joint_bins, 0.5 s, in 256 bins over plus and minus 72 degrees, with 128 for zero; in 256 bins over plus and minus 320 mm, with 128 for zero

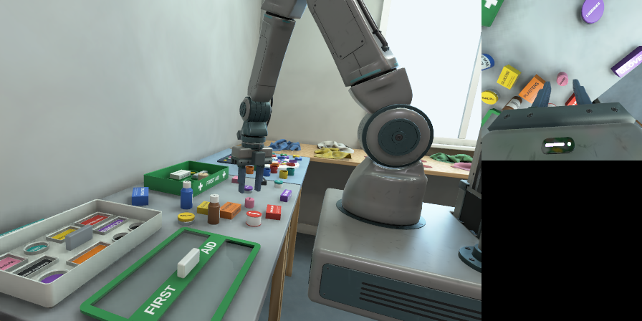R joints -2 25 -27 136 28 24 -6, 381 -128 859, 0 0 -100, -67 -75 0, 44. Torso joints 507. Base. Camera 155 599 1097, 33 -92 -20, -94 -35 6

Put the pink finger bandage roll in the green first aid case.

130 129 130 129 129 126 127 101 128 128 128 128
